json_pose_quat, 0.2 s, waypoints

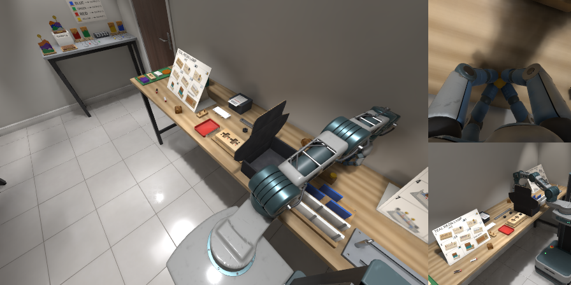R -1 -691 33, -1 -1 -100, 89 -45 0, 15, tips 0 -16 157, 17 0 157, 0 17 157, -17 0 157. Base. Camera 2 114 698, 53 -41 -74, -61 -79 0
{"arm": {"position": [-0.001, -0.691, 0.033], "rotation": [0.000, 0.851, 0.525, -0.005], "gripper": 0.015, "thumb": [0.000, -0.016, 0.157], "index": [0.017, 0.000, 0.157], "middle": [0.000, 0.017, 0.157], "ring": [-0.017, 0.000, 0.157]}, "base": [0.000, 0.000, 0.000]}

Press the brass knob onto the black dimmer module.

{"arm": {"position": [0.017, -0.668, 0.113], "rotation": [0.122, 0.840, 0.522, -0.082], "gripper": 0.000, "thumb": [0.000, 0.009, 0.141], "index": [-0.019, 0.000, 0.130], "middle": [0.000, -0.021, 0.129], "ring": [0.019, 0.000, 0.131]}}
